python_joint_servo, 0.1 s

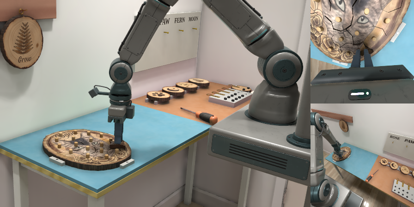R joints -31 43 3 111 -4 26 11, 458 259 827, 0 0 -100, 43 -90 0, 9. Torso joints 544. Base. Camera -277 1208 1331, 51 -80 -30, -83 -55 6
arm.servo_j([-0.536, 0.747, 0.051, 1.938, -0.077, 0.456, 0.198])
arm.gripper.move(0.009)
torso.move(0.544)
base.move(0.000, 0.000, 0.000)

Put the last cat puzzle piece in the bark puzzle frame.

arm.servo_j([-0.536, 0.753, 0.050, 1.936, -0.077, 0.451, 0.198])
arm.gripper.move(0.000)
